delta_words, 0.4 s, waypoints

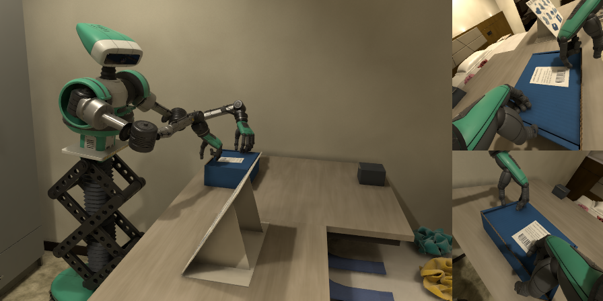R -53 554 1873, -16 96 22, 97 12 18, 37, tips 15 9 125, 15 79 125, 6 44 74, -10 40 66, -21 39 59. L 83 551 2027, -18 98 -10, -48 0 88, 36, tips 15 -21 124, 21 -72 126, 5 -72 125, -13 -72 121, -27 -74 110. Base. Camera 1462, 1 27 96, 100 -3 0

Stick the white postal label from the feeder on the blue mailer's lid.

R left 1 up 47 near 14 tipnear 2 cw 1 tipright 1 open 2t500500500i500505501m500500500r500500500l500500499 L left 3 up 41 away 12 ccw 4 tipright 1 open 16t501507501i500492500m500492500r499489501l500491500 B500500500
